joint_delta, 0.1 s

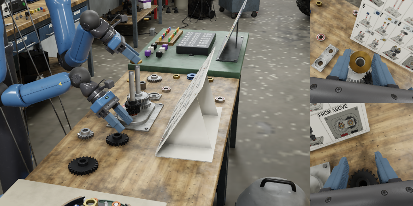R joints -11 -13 122 -16 -64 -160, 505 -184 81, 73 -10 -68, -13 -99 0, 54. L joints -41 8 132 -44 -108 -143, 472 66 239, 67 28 -68, 38 -92 0, 44. Torso joints 683. Base. Camera 941 -1332 734, -25 87 -43, 96 26 -2

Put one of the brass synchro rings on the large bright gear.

R500500500499500500500 L502499491503508506491 B500500500
